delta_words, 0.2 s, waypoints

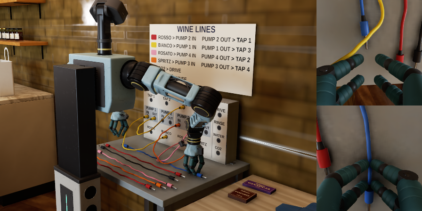R 165 646 1581, 0 100 0, 74 0 67, 1, tips 18 -7 132, 19 9 132, -19 10 132, -19 -9 131. L -221 593 2002, 0 100 0, -78 0 -63, 16, tips 19 16 131, 19 -16 131, -19 -16 131, -19 16 131. Base. Camera 663, 0 21 98, 100 -1 0

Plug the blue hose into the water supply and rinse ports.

R left 17 up 1 away 19 tipaway 0 close 1t500514493i500481491m500482491r500517492 L right 0 open 1t499501500i500500500m500500500r500500500 B500500500
